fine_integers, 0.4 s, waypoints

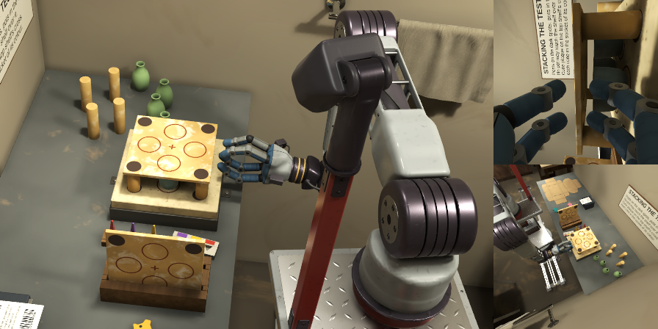R 676 261 888, 19 97 12, 2 12 -99, 22, tips 19 -17 147, 18 21 148, -18 19 147, -18 -17 146. Base. Camera -505 446 2054, 70 -14 -70, -10 -99 9
67610,26145,88810,-14443,1404,-1512,2206,1856,-1665,14665,1842,2141,14789,-1842,1862,14735,-1842,-1703,14623,0,0,0

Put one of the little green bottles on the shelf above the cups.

68250,26415,91624,-16698,1515,-1341,2457,1856,-2166,14667,1842,2127,14678,-1842,2145,14637,-1842,-2153,14673,19,-11,2
